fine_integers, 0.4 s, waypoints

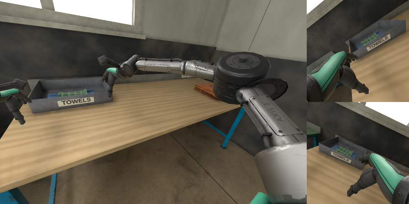R 759 -158 224, 30 30 -91, 95 -1 31, 96, tips 15 -12 123, 21 106 124, 4 106 125, -12 107 122, -27 101 104. L 782 161 145, 25 -15 -96, -97 0 -26, 96, tips 15 12 123, 22 -106 124, 4 -106 125, -13 -107 121, -28 -104 102. Base. Head -32 17. Camera 175 -49 452, 74 -50 -46, -51 -85 11
75944,-15798,22397,21153,22060,6760,9600,1491,-1241,12290,2134,10608,12405,366,10642,12543,-1235,10680,12168,-2717,10094,10403,78165,16123,14488,-21185,21691,-4362,9600,1516,1201,12291,2156,-10624,12404,406,-10639,12528,-1251,-10686,12133,-2774,-10410,10235,0,0,0,-5508,2996

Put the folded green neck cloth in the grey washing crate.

done
